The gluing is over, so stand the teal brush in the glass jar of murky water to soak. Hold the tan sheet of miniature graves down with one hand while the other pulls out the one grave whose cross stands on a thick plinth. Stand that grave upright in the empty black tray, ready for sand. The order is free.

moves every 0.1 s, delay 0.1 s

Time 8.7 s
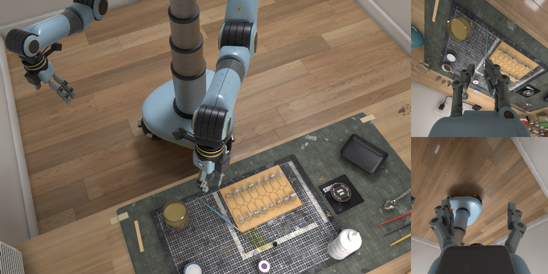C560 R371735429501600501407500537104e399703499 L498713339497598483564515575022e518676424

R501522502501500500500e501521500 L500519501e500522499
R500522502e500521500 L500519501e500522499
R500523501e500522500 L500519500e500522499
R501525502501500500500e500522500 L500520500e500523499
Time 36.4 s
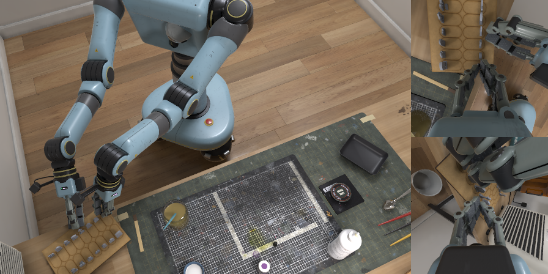C560 R401755325516558420511418443000e403733449 L419753335471591471433503575003e476725416

L500499500
L500498500
L500495500
L500493500
L500492500
L499494499
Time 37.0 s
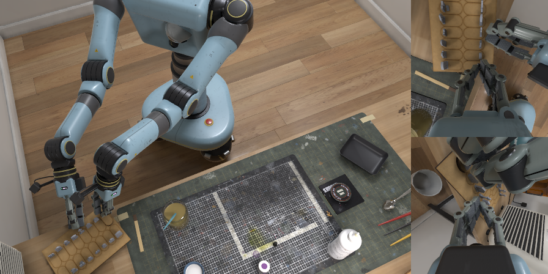C560 R401755325516558420511418443000e403733449 L420751335471591470433503574003e476724416

L499492500
L500491500
L500493500
L500495500
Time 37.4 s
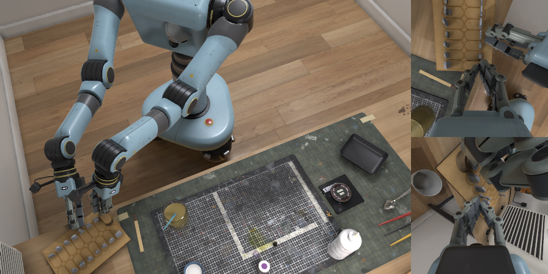C560 R401755325516558420511418443000e403733449 L419748335471591471433503574003e476722415

L500497500
hold
hold
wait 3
L499501498
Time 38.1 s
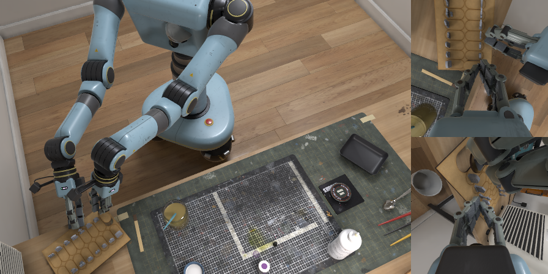C560 R401755325516558420511418443000e403733449 L419747335471591471433503574003e476722415

hold
hold
hold
R500505502 L500497500
R499500505502501500514 L501493500
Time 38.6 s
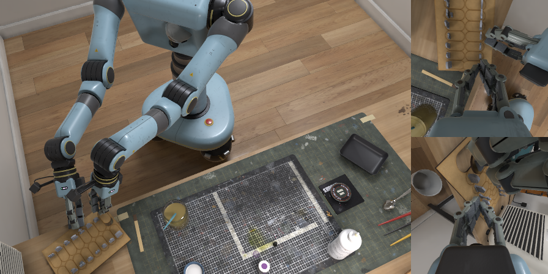C560 R401755325516558420511418443000e403733449 L419747335471591471433503574003e476721415

R498491509 L506489502
R497481514501500501539 L513488504
R495480523 L522491505
R493484532500500500528 L528495506
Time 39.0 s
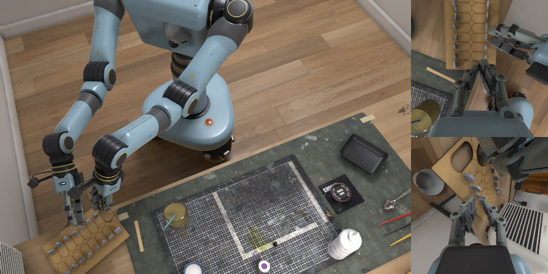C560 R400750330515559421511419442031e405740452 L423742336471591470433503574003e477725415

R491489538 L530498507
R490491538500499500500 L530498507
R492494530 L524498506
R495496520 L516499504
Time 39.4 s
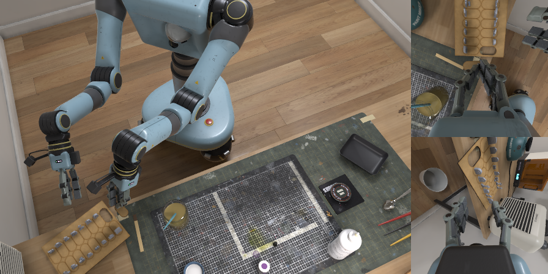C560 R396745346515559420511419442052e405752458 L436741338471591470433503574003e483733414

R498498510 L508500502
hold
hold
hold
